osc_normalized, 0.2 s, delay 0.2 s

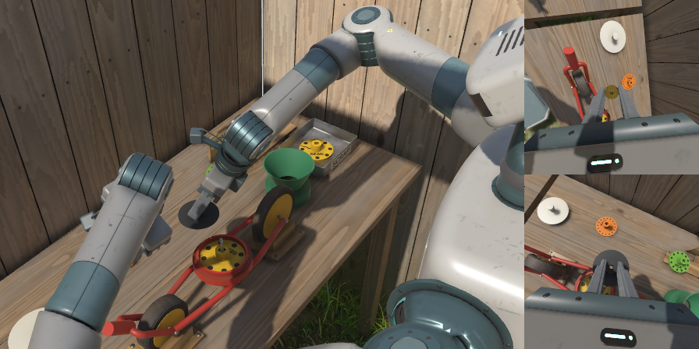R 655 -132 197, 46 9 -88, 20 -98 0, 25. L 649 84 273, 41 -10 -91, 89 -19 42, 31. Base. Camera 44 583 1087, 40 -64 -65, -85 -53 0

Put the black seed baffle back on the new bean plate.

[-0.100, 0.030, -0.074, -0.003, 0.002, 0.018, 1.00, 0.000, 0.000, 0.000, 0.000, 0.000, 0.000, 1.00, 0.000, 0.000, 0.000]
